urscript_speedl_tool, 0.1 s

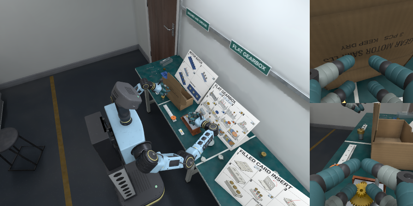R 222 1148 834, -58 28 77, 80 -2 60, 0, tips 19 -8 130, 19 7 131, -19 13 131, -19 -14 131. L 51 1104 1061, 78 60 20, 25 0 -97, 16, tips 19 16 131, 19 -16 131, -19 -16 131, -19 16 131. Base. Camera 1259, -3 76 64, 100 4 0

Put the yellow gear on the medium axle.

speedl(in_tool([-0.003, 0.004, 0.003, 0.00, 0.00, 0.00]), a=5) # right
rq_move(255) # right
set_thumb([0.000, 0.000, 0.000]) # right
set_index([0.000, 0.000, 0.000]) # right
set_middle([0.000, 0.000, 0.000]) # right
set_ring([0.000, 0.000, 0.000]) # right
speedl(in_tool([0.000, 0.000, 0.000, 0.00, 0.00, 0.00]), a=5) # left
rq_move(220) # left
set_thumb([0.000, 0.000, 0.000]) # left
set_index([0.000, 0.000, 0.000]) # left
set_middle([0.000, 0.000, 0.000]) # left
set_ring([0.000, 0.000, 0.000]) # left
set_base([0.000, 0.000, 0.00])
